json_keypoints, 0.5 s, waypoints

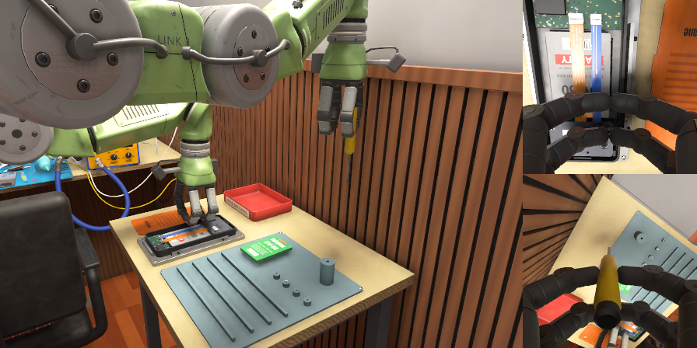R 624 -86 1061, -1 0 -100, -89 -46 0, 11, tips 18 -14 131, 18 13 130, -18 6 129, -18 -6 129. L 488 179 846, -7 1 -100, 14 99 0, 0, tips 18 7 130, 18 -6 129, -18 -8 131, -18 8 130. Base. Camera 116 -478 1218, 61 72 -34, 76 -65 0
{"right": {"points": [624.9, -85.7, 1181.1, 638.1, -78.4, 1061.0, 610.5, -92.6, 1061.1], "thumb": [18.4, -14.1, 131.1], "index": [18.4, 12.9, 130.1], "middle": [-18.4, 5.8, 129.4], "ring": [-18.4, -5.9, 129.5]}, "left": {"points": [495.9, 178.1, 965.6, 489.2, 189.1, 845.9, 486.4, 169.3, 845.9], "thumb": [18.1, 7.1, 129.8], "index": [18.4, -6.4, 129.4], "middle": [-18.4, -8.2, 130.6], "ring": [-18.4, 7.8, 130.3]}, "base": [0.0, 0.0, 0.000]}

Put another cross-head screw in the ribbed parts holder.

{"right": {"points": [624.9, -86.0, 1181.3, 633.1, -81.1, 1061.3, 615.4, -90.3, 1061.3], "thumb": [18.4, -5.2, 126.2], "index": [18.4, -0.9, 122.2], "middle": [-18.4, -5.2, 122.7], "ring": [-18.4, 5.2, 122.7]}, "left": {"points": [488.2, -12.5, 972.2, 481.5, -1.4, 852.4, 478.8, -21.2, 852.4], "thumb": [18.1, 6.7, 128.8], "index": [18.4, -5.2, 128.6], "middle": [-18.4, -5.1, 128.7], "ring": [-18.4, 4.7, 128.4]}, "base": [0.1, 0.0, 0.000]}
